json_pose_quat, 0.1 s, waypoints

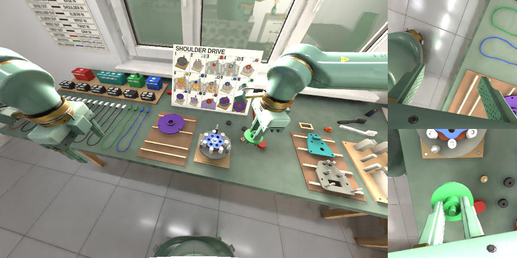R 468 -202 157, -1 -1 -100, 100 0 -1, 23. L 410 299 172, 0 0 -100, 100 -9 0, 77. Base. Head 0 51. Camera 212 1 495, 63 0 -78, 0 -100 0
{"right": {"position": [0.468, -0.202, 0.157], "rotation": [0.000, -0.709, -0.705, 0.005], "gripper": 0.023}, "left": {"position": [0.410, 0.299, 0.172], "rotation": [0.001, -0.738, -0.675, 0.000], "gripper": 0.077}, "base": [0.000, 0.000, 0.000], "head": [0.000, 0.891]}

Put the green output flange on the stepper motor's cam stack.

{"right": {"position": [0.468, -0.203, 0.157], "rotation": [0.002, -0.709, -0.705, 0.004], "gripper": 0.013}, "left": {"position": [0.410, 0.297, 0.172], "rotation": [0.002, -0.738, -0.675, -0.001]}, "base": [0.003, 0.029, -0.025]}
